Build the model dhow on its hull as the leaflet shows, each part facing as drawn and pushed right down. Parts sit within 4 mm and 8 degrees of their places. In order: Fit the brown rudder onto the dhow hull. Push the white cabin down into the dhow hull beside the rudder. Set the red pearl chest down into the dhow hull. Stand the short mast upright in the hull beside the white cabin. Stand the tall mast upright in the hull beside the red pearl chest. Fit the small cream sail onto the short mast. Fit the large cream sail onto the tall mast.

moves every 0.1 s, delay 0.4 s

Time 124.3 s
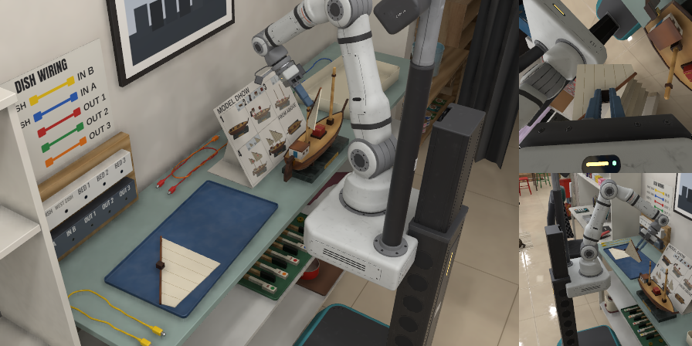C536 R539725655559573464495547588013e555633615

R507501520512514493500
R505504519511514492500
R501506519511514492500
R497508518511513492500
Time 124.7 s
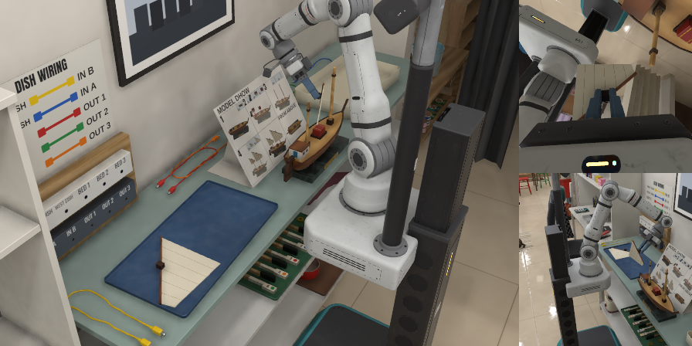C536 R545723664559572464519531593013e555634619

R493510517511512493500
R489513516509511494500
R486514514506508496500
R486513510503504498500
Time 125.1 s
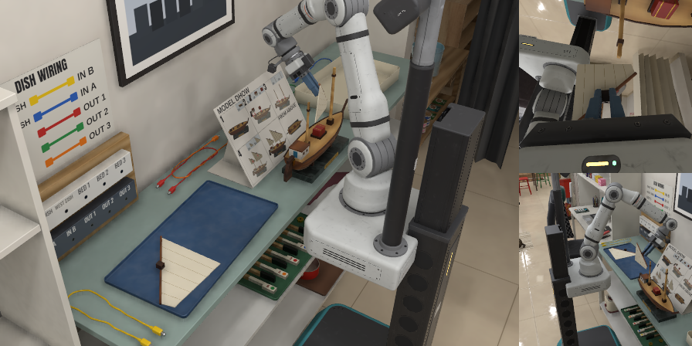C536 R546726672560571463541512590013e553637626

R491508505
R497503501501500500500
hold
R500499500500500500500
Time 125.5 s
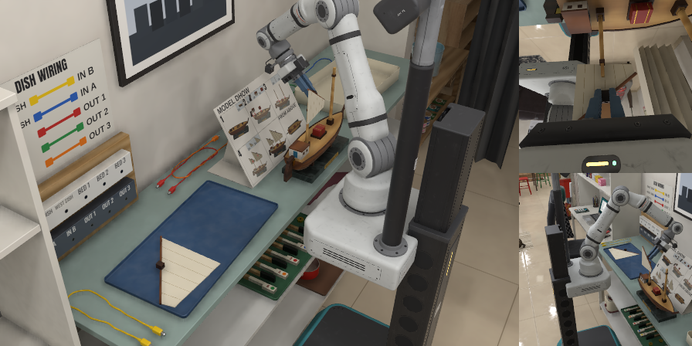C536 R540731678560571463552501585013e548642633

hold
R500500500
R500502499500501500500
R499503499500502500500
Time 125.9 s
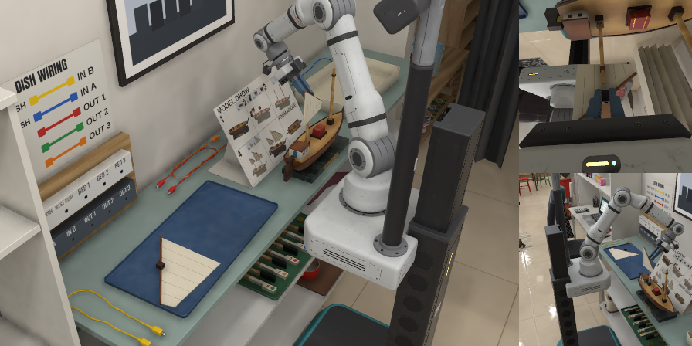C536 R539732678560571463552500585013e547642633

R498504500500502500500
R498504500500502500500
R499504500
R500504500
